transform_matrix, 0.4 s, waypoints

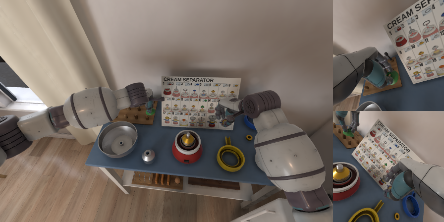R 586 -497 187, 0 0 -100, 99 16 0, 26, tips 21 35 153, 34 82 154, 9 81 154. L 739 -140 156, 3 0 -100, -100 1 -3, 15, tips 21 -40 153, 34 -76 155, 9 -76 154. Base. Camera 147 -222 810, 65 -1 -76, -8 -99 -6
right matrix: -0.158 0.987 -0.004 0.586 0.987 0.158 -0.001 -0.497 0.000 -0.004 -1.000 0.187; gripper: 0.026; thumb: 0.021 0.035 0.153; index: 0.034 0.082 0.154; middle: 0.009 0.081 0.154
left matrix: -0.015 -0.999 0.031 0.739 -1.000 0.015 0.003 -0.140 -0.003 -0.031 -1.000 0.156; gripper: 0.015; thumb: 0.021 -0.040 0.153; index: 0.034 -0.076 0.155; middle: 0.009 -0.076 0.154
base: 0.000 0.000 0.000

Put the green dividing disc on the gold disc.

right matrix: -0.158 0.987 -0.005 0.586 0.987 0.158 -0.001 -0.497 0.000 -0.005 -1.000 0.186; gripper: 0.027; thumb: 0.021 0.034 0.153; index: 0.033 0.082 0.154; middle: 0.009 0.082 0.155
left matrix: -0.148 -0.989 0.025 0.633 -0.989 0.148 0.006 -0.239 -0.009 -0.023 -1.000 0.185; gripper: 0.001; thumb: 0.022 -0.046 0.152; index: 0.033 -0.073 0.154; middle: 0.009 -0.073 0.153
